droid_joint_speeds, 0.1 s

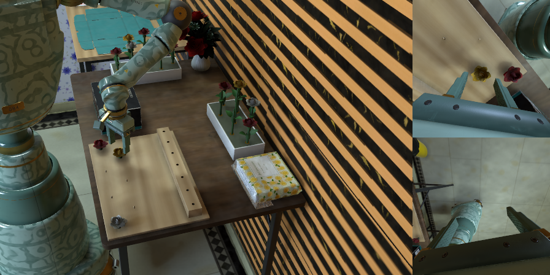R joints 64 67 -62 126 120 -118 95, 367 -298 283, 0 0 -100, 0 -100 0, 110. L joints 60 63 -115 128 59 -73 29, 222 269 60, -1 0 -100, -96 -27 1, 58. Torso joints 400. Base. Camera 1339 -183 1040, -64 45 -62, 55 83 4

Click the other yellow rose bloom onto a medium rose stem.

[0.00, 0.00, 0.00, 0.01, 0.00, 0.00, 0.00, 0.00, -0.15, -0.13, 0.00, -0.27, -0.16, 0.19, -0.04, 0.47, 0.000, 0.000, 0.000, 0.00]
